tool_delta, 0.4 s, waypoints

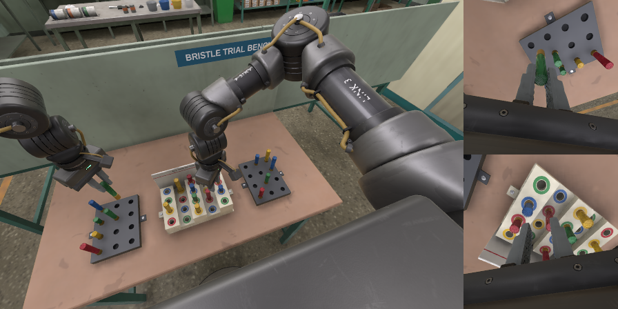R -58 534 299, 0 100 0, -38 0 -93, 27. L -381 486 268, 0 100 0, -35 0 -94, 16. Base. Camera 689, 0 78 62, 100 0 0

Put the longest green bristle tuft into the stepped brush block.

R590451505500500500500 L646476476499500500485 B500500500
